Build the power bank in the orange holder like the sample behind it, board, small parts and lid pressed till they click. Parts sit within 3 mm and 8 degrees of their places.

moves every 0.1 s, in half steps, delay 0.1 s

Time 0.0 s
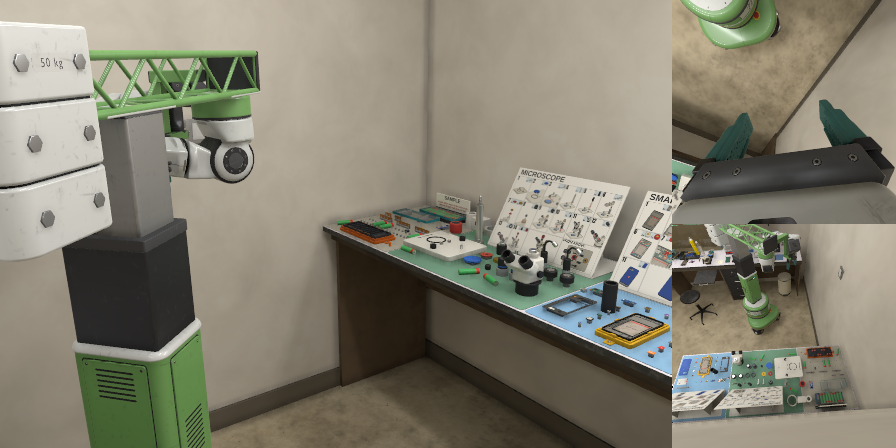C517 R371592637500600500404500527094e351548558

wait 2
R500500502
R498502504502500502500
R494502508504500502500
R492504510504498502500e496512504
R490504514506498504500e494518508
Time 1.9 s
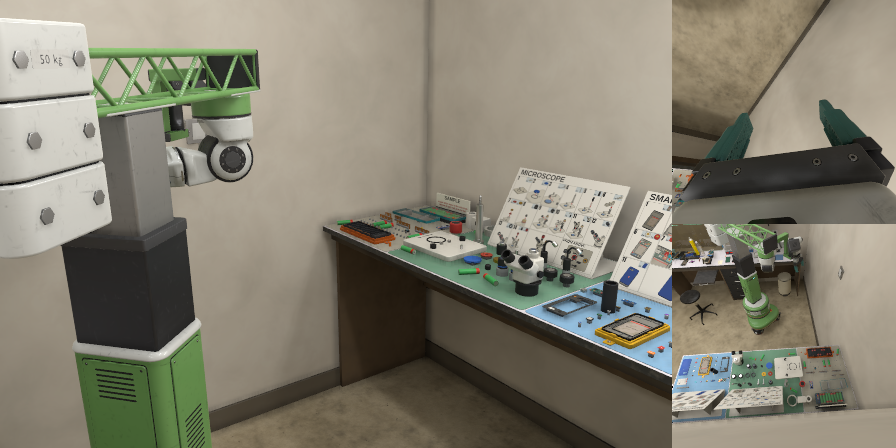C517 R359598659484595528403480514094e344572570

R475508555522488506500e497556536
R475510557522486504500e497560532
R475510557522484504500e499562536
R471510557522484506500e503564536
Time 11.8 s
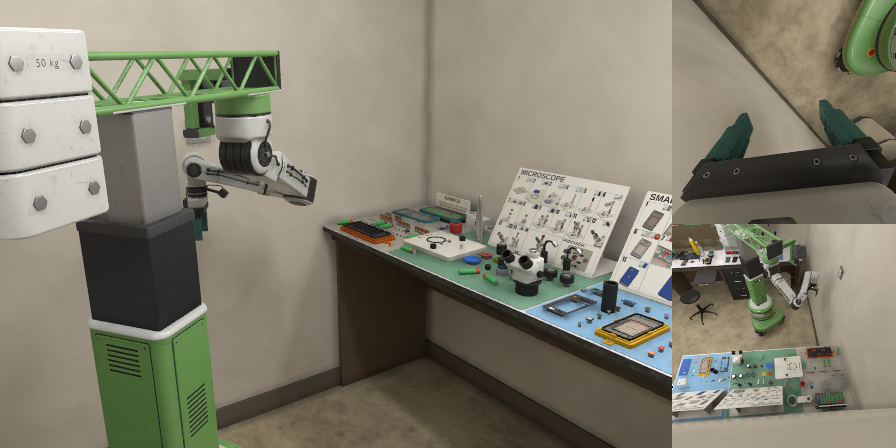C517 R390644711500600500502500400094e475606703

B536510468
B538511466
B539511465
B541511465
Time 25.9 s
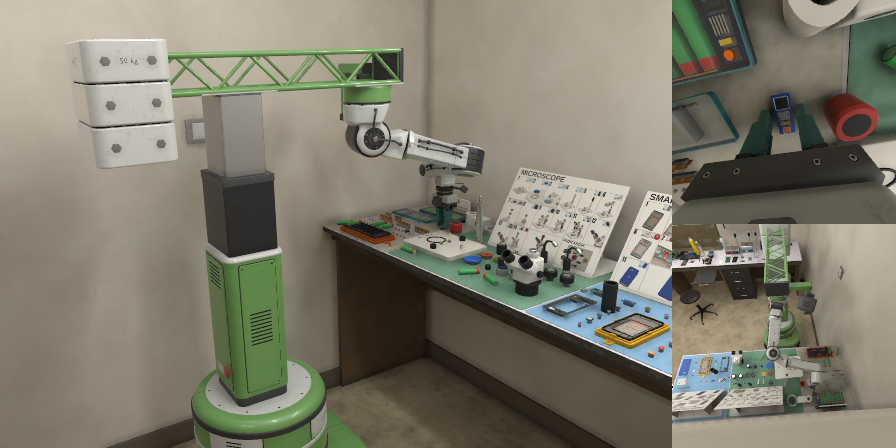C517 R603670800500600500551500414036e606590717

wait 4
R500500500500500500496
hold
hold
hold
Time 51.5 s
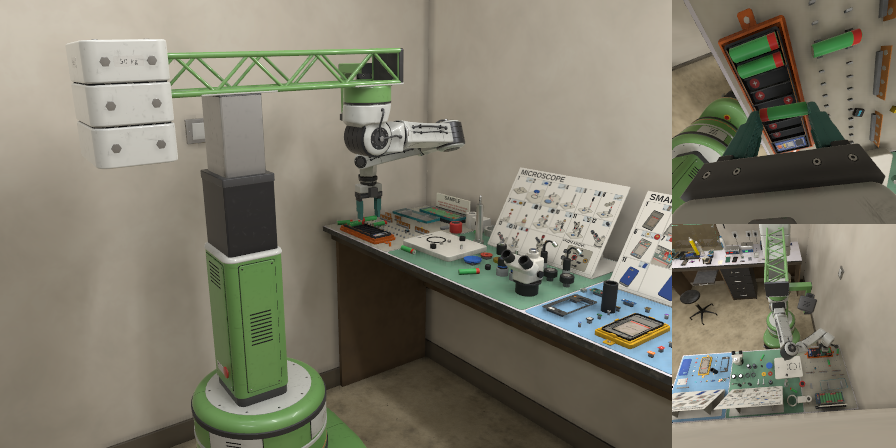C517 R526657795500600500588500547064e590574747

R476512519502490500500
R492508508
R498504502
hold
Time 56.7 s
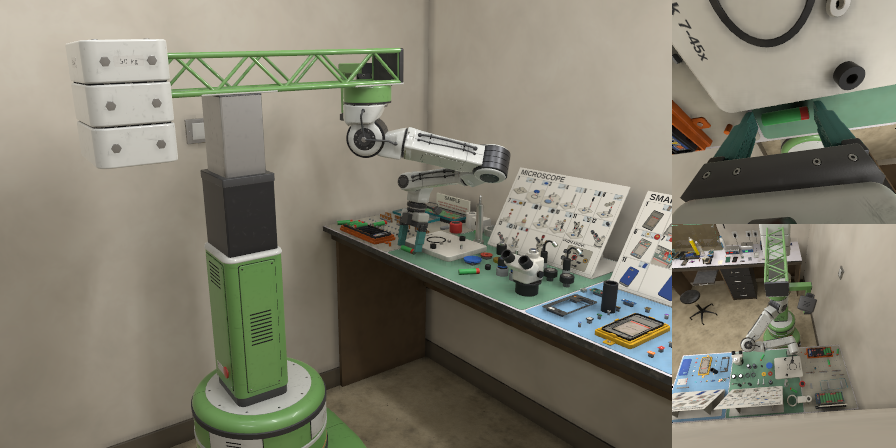C517 R561670735482598489554500416079e613585671

hold
hold
hold
hold
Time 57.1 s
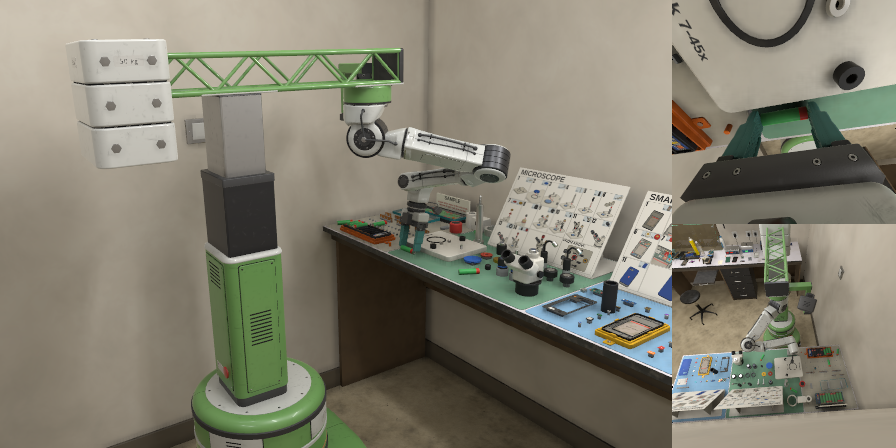C517 R561670735482598489554500416064e613585671

hold
R500500500500500500495
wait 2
R500488502500502500500
R496478506500504500500
R484472524500518498500
R471474547502536496500
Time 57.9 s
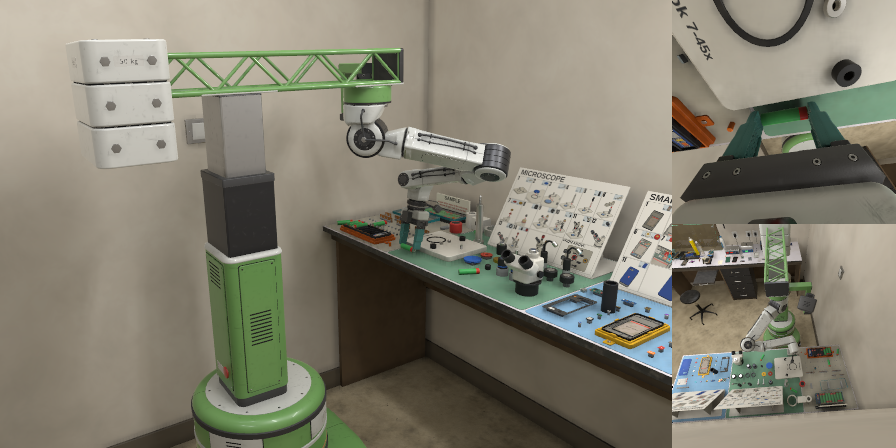C517 R560667736482598489552500414064e613584673

R452478573502556492500
R440480593502572490500
R434484603502580490500
R434484607500582488500
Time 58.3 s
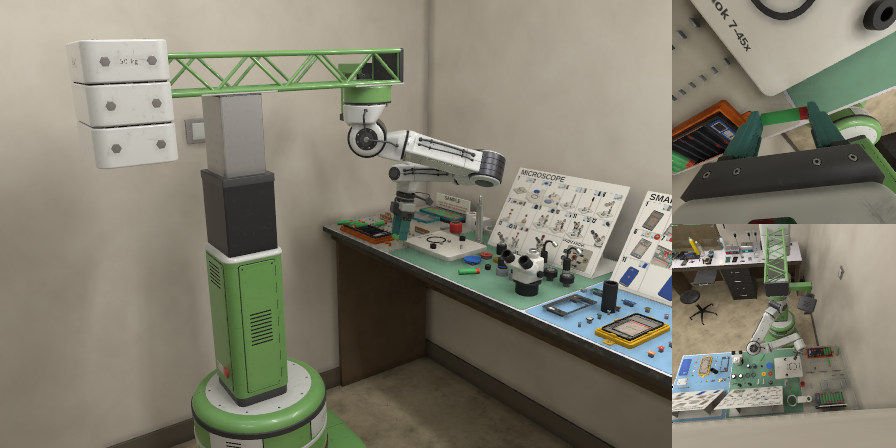C517 R550662753485599498510499400064e610596690

R432484607498582488500
R432484607498582490500
R434486603498582490500
R438488597496576492500e430524619
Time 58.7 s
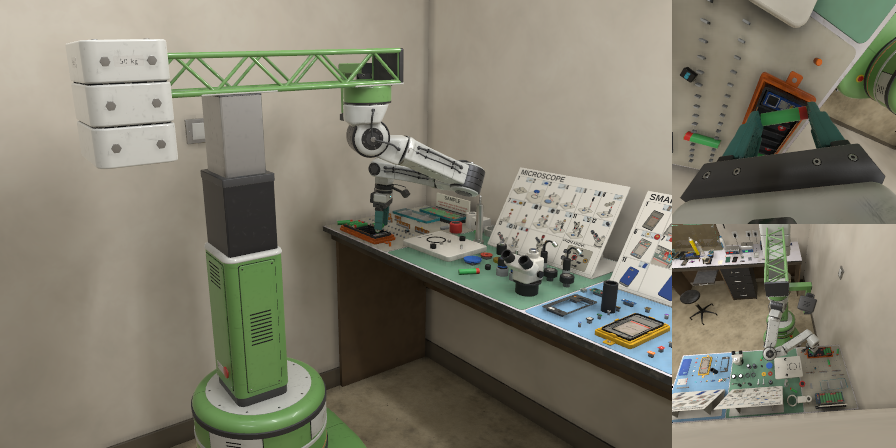C517 R536659776494600503451499413064e598607718

R446492583496564494500e436512597
R457498565496552496500e446508573
R473506541498534498500
R486510524498520498500
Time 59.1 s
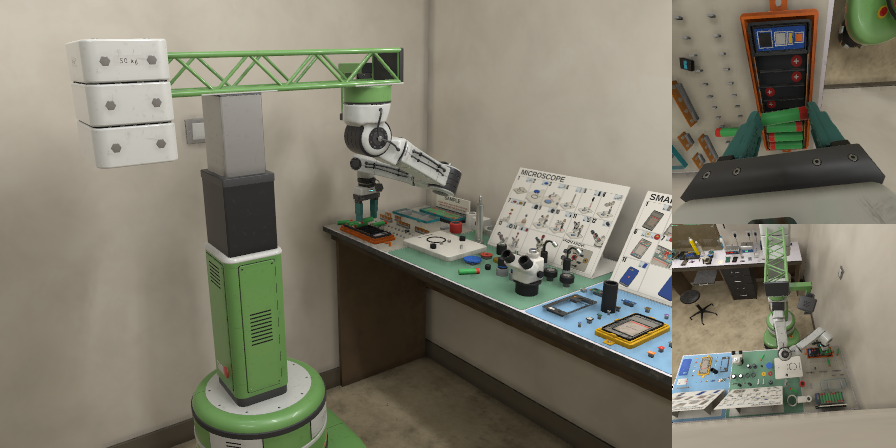C517 R525658792499600500418500442064e587609734

R496506510
hold
R500500500
hold
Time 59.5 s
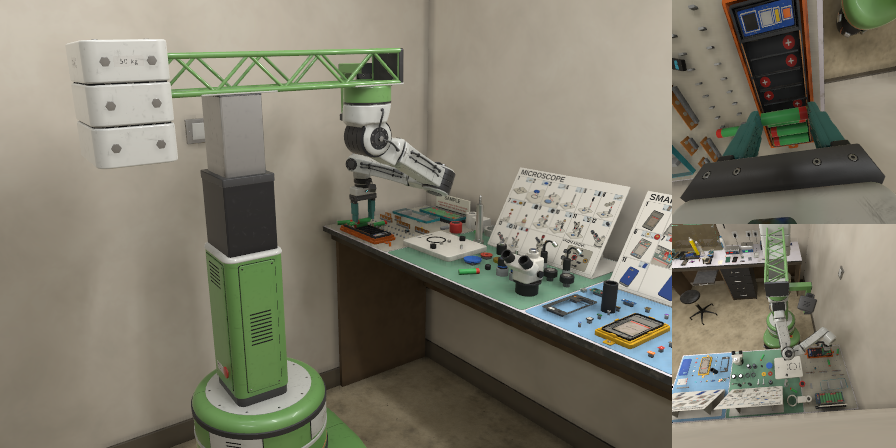C517 R524659794500600500415500447064e585610735

R500502500
R500510498
R500520498502500500500
R500524500
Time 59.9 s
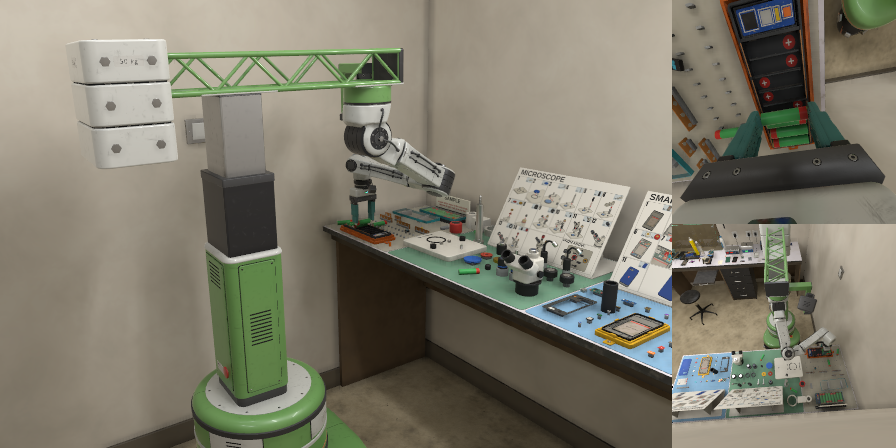C517 R524662794500600500415500447064e585611735

R500524500
R500518500
R498510500500500500510
R498504500500500500508
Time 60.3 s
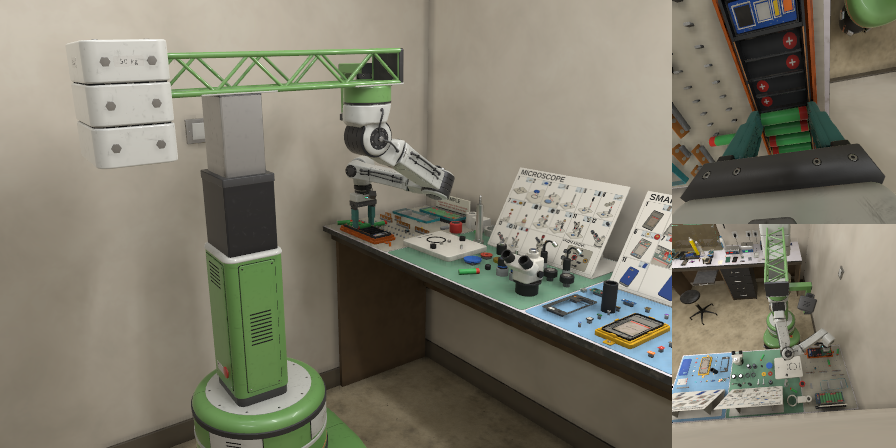C517 R524666794500600500415500447064e584613734

hold
hold
hold
hold
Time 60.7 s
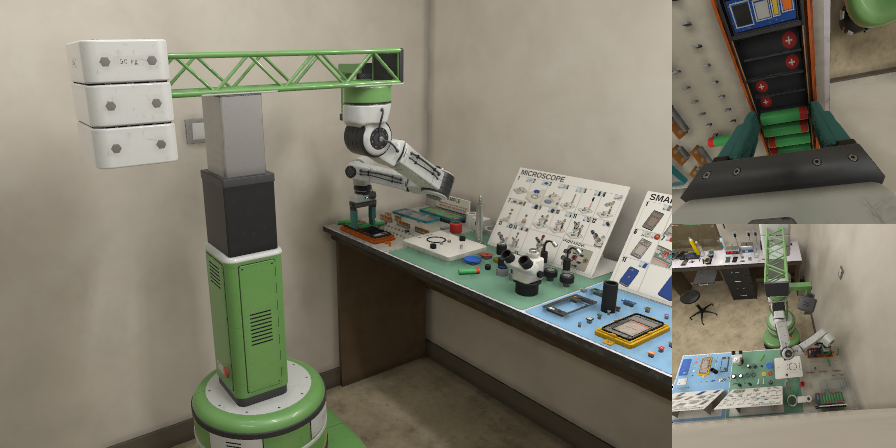C517 R524666794500600500415500447072e584613734

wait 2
R500488500
R504476502
R516472518
R531476539500500500507
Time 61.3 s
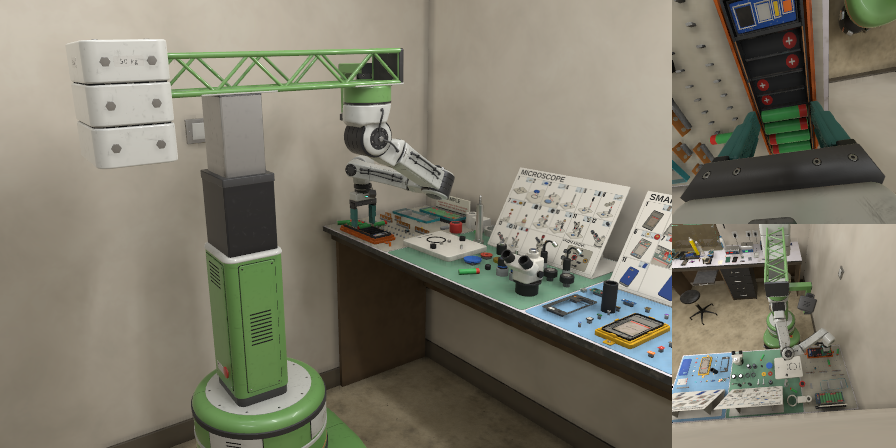C517 R524663795500600501415500447072e585611735

R549484563
R560490579e501464528
R560498579e497466528
R551504565
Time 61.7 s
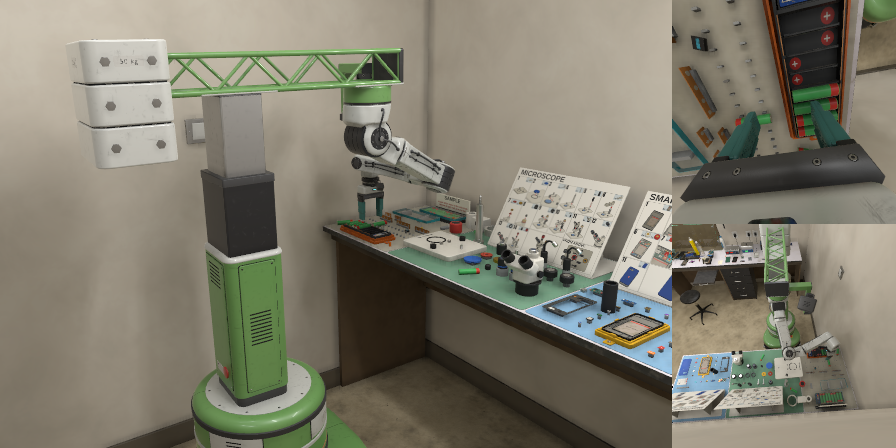C517 R535660809500600500415500447076e585604740

R533510543
R516514522
R506508508
hold
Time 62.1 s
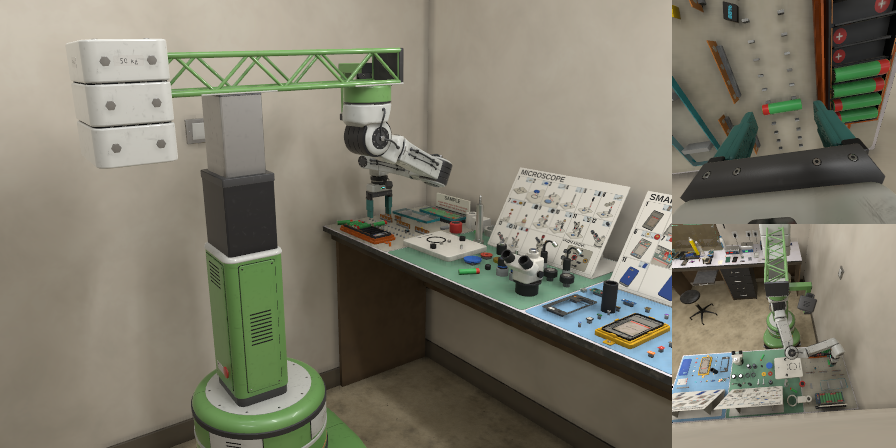C517 R542662817500600500415500447079e584603742

R500500500
hold
R500502500
R500512498
R500524498
